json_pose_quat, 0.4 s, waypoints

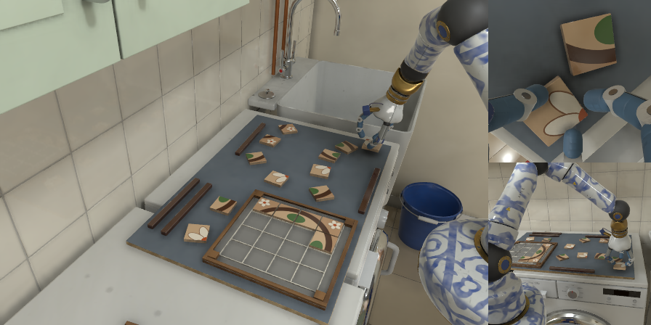R 427 -343 52, 30 -4 -95, 38 -91 16, 39, tips 0 -29 146, 19 11 144, -25 18 147. Base. Camera 307 768 651, 36 -75 -55, -90 -44 2
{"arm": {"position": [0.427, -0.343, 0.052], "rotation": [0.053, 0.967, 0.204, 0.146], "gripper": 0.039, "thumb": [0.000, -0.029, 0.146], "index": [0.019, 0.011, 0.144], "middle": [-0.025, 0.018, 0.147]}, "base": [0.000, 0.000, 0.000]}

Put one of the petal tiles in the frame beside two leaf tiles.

{"arm": {"position": [0.443, -0.204, 0.072], "rotation": [0.004, 0.891, 0.428, 0.154], "gripper": 0.024, "thumb": [0.000, -0.023, 0.145], "index": [0.020, 0.011, 0.144], "middle": [-0.019, 0.011, 0.144]}}
